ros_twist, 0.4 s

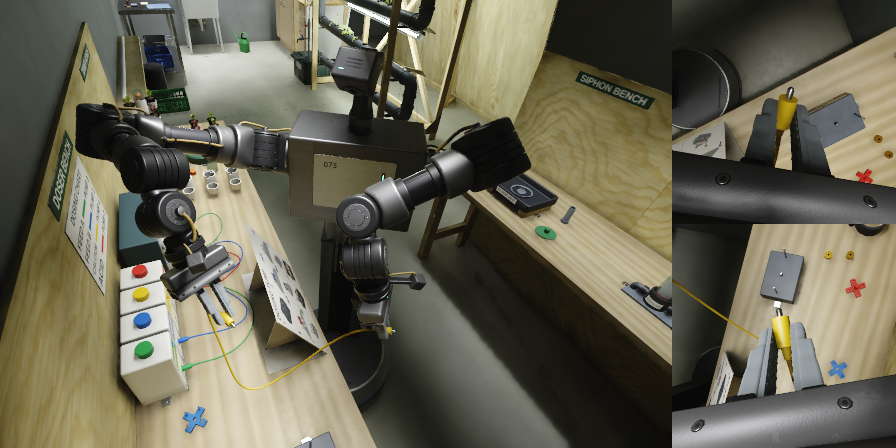R 562 -200 500, 29 46 -84, 84 -54 0, 13. L 489 110 417, 4 30 -95, 99 -13 0, 13. Base. Camera 916 24 1071, -75 -6 -66, -13 99 6

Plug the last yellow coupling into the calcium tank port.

right_twist: {linear: {x: 0.011, y: -0.065, z: 0.054}, angular: {x: 0.12, y: -0.12, z: -0.73}}
right_gripper: {position: 0.000}
left_twist: {linear: {x: 0.068, y: 0.159, z: 0.133}, angular: {x: 0.36, y: -0.17, z: -1.17}}
left_gripper: {position: 0.000}
cmd_vel: {linear: {x: 0.000, y: 0.000}, angular: {z: 0.000}}
